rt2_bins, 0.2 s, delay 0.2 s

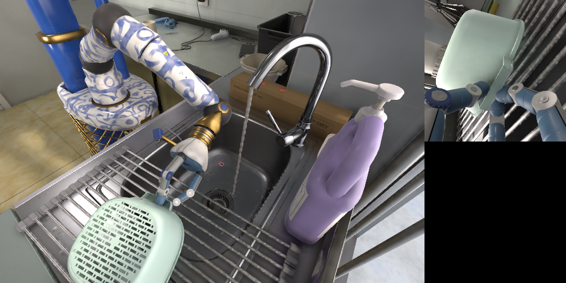R 668 -229 856, 17 -94 -28, -1 29 -96, 4, tips 0 -16 146, 6 5 143, -4 5 145. Base. Camera 870 -338 1234, -43 57 -70, 79 61 2

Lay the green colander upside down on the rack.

0 128 130 123 130 131 128 242 128 126 128 130 128 128 126 128 128 128 128 128
